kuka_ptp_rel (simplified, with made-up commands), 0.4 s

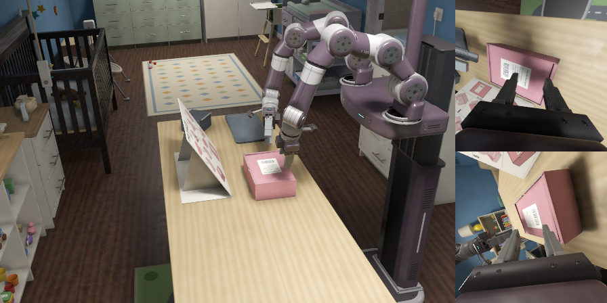R joints 18 37 56 73 -99 -60 -73, 454 -118 141, 26 82 -51, -17 -48 -86, 46. L joints -1 36 25 97 51 31 -47, 443 89 156, 0 -40 -91, 3 91 -40, 53. Torso joints 849. Base. Camera 878 1502 961, -14 -87 -47, -98 17 -4

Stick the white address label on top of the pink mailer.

R: PTP_REL {A1 4.73, A2 -17.30, A3 6.68, A4 15.04, A5 9.93, A6 9.07, A7 -3.21}
R: GRIP(72.0)
L: PTP_REL {A1 12.69, A2 -8.54, A3 0.00, A4 7.34, A5 -8.18, A6 4.47, A7 -4.28}
L: GRIP(85.6)
